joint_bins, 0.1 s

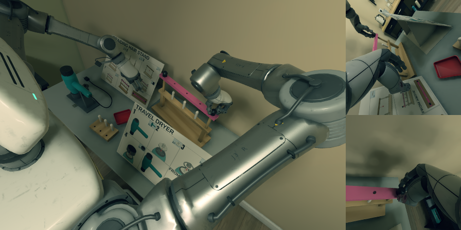R joints 114 45 -110 98 -101 73 -68, 633 -125 284, 0 0 -100, 82 -57 0, 19, tips 15 31 134, 26 67 135, 6 66 135, -11 43 68. L joints 69 87 -90 107 -53 35 93, 541 298 201, 30 4 -95, -1 100 4, 43, tips 14 -21 134, 25 -80 135, 7 -80 135, -11 -43 71. Torso joints 732. Base. Camera 102 -264 861, 52 34 -78, 66 -75 11

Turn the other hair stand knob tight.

127 122 128 119 137 141 146 10 128 128 128 128 128 128 128 128 128 128 128 128 128 128 128 128 128 128 128 106 128 128 128 128 128 128 128 128 128 128 128 128 128 128 128 128
